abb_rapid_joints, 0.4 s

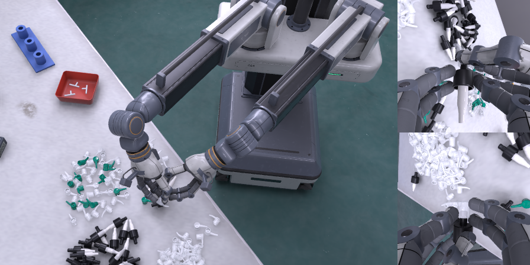R joints 29 99 264 28 -91 93, 727 -407 154, 34 35 -87, -39 -79 -47, 11, tips 0 -15 145, 12 14 146, -12 13 146. L joints -34 94 262 31 -49 114, 703 -386 156, 36 -72 -60, -14 -68 72, 21, tips 0 20 146, 12 -18 147, -12 -19 147. Torso joints 398. Camera 1194 -309 1208, -55 -1 -84, -9 99 5
T_ROB_R: MoveAbsJ [28.5,99.4,263.5,28.2,-90.7,92.5], vmax, fine, tool0;
T_ROB_R: g_MoveTo 11.0;
T_ROB_R: Set_thumb [0.0,-14.6,145.2];
T_ROB_R: Set_index [11.5,14.0,146.4];
T_ROB_R: Set_middle [-11.5,12.9,146.4];
T_ROB_L: MoveAbsJ [-34.0,93.8,261.7,31.3,-48.8,114.3], vmax, fine, tool0;
T_ROB_L: g_MoveTo 21.2;
T_ROB_L: Set_thumb [0.0,20.0,146.0];
T_ROB_L: Set_index [11.5,-18.1,147.0];
T_ROB_L: Set_middle [-11.5,-18.6,147.2];
Set_torso [397.5];

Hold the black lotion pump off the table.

T_ROB_R: g_MoveTo 0.0;
T_ROB_R: Set_thumb [0.0,-10.3,143.5];
T_ROB_R: Set_index [11.5,9.1,144.6];
T_ROB_R: Set_middle [-11.5,9.8,145.3];
T_ROB_L: g_MoveTo 4.4;
T_ROB_L: Set_thumb [0.0,9.0,141.7];
T_ROB_L: Set_index [11.5,-11.9,144.6];
T_ROB_L: Set_middle [-11.5,-11.5,144.7];
